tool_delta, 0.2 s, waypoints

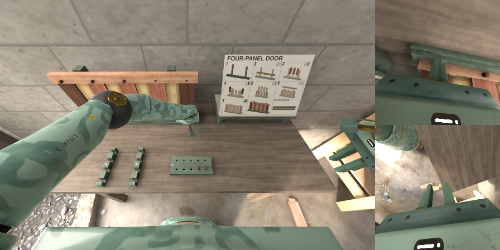R 437 358 145, 0 100 0, 19 0 98, 24. L 0 559 487, -1 82 57, -100 -1 1, 0. Base. Head 0 51. Camera 606, 0 78 62, 100 0 0

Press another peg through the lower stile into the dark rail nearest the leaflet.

R501502501500500500500 L491504505500497500500 B500500500 E499499
